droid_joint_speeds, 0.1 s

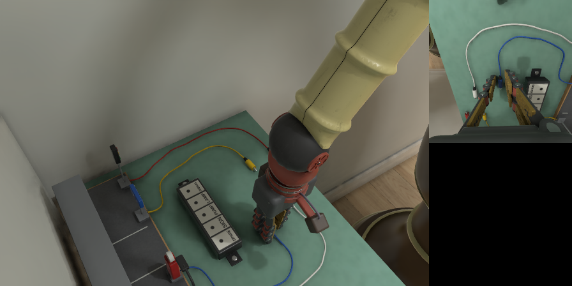R joints 2 28 35 89 -13 27 89, 591 -49 22, 2 -11 -99, 98 19 0, 23. Torso joints 253. Camera 819 283 734, -22 -61 -76, -93 38 -3

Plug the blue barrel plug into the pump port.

[0.00, 0.00, 0.00, 0.00, 0.00, 0.00, 0.00, 1.00, 0.000]
